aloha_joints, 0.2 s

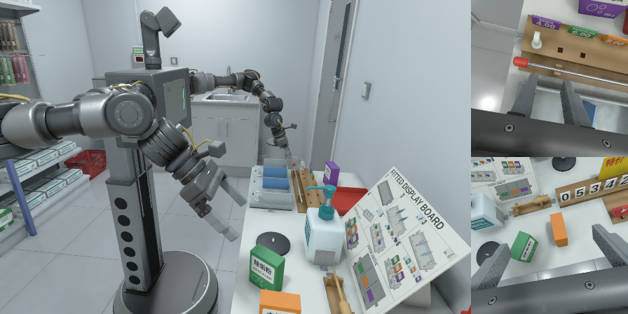R joints 65 97 -57 122 -56 -12 -67, 472 -550 291, 70 0 -72, 0 -100 0, 110. L joints 93 43 -116 100 -50 -26 -34, 613 320 93, 47 3 -88, 5 -100 0, 32. Torso joints 788. Base. Camera 544 -998 607, -15 91 -38, 99 17 1
[1.620, 0.743, -2.030, 1.752, -0.880, -0.457, -0.595, 0.29, 1.140, 1.693, -0.988, 2.126, -0.976, -0.203, -1.163, 1.00, 0.788, 0.000, 0.000, 0.000]

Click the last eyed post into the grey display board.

[1.593, 0.720, -2.021, 1.542, -0.810, -0.346, -0.748, 0.29, 1.140, 1.693, -0.988, 2.124, -0.974, -0.203, -1.164, 1.00, 0.788, 0.000, 0.000, 0.000]
